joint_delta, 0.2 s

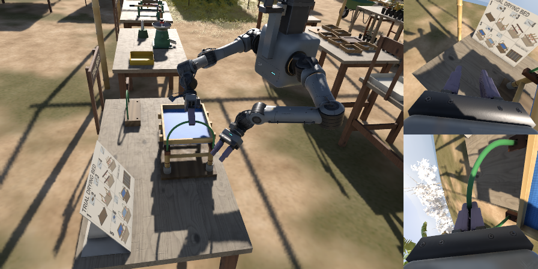R joints 74 -2 -63 55 -54 -3 -35, 622 216 352, 19 78 -59, -14 -58 -80, 9. L joints 66 72 -83 117 -37 -57 -53, 564 390 271, 76 27 -59, 34 -94 0, 42. Torso joints 499. Base. Camera 1061 1250 1079, -35 -74 -58, -92 39 6

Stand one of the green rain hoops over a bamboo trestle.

R493507500509503498499491
